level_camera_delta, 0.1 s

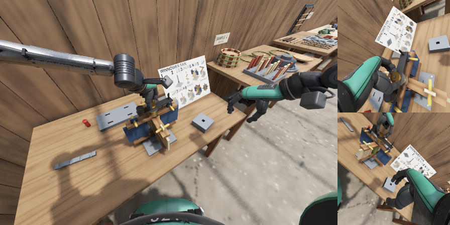R 261 299 274, -1 100 0, -69 0 73, 50, tips 15 14 124, 24 79 125, 6 79 125, -10 40 66, -22 39 59. L -71 328 359, 0 100 0, -20 0 -98, 27, tips 15 -26 124, 23 -68 125, 6 -68 125, -9 -41 58, -21 -40 52. Base. Head -3 41. Camera 591, 0 73 69, 100 -1 0

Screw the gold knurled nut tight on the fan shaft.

R500500500500500500499t500500500i500500500m500500500r500500500l500500500 L500500500500546499485t500481494i499507498m500510497r499499498l500500500 B500500500
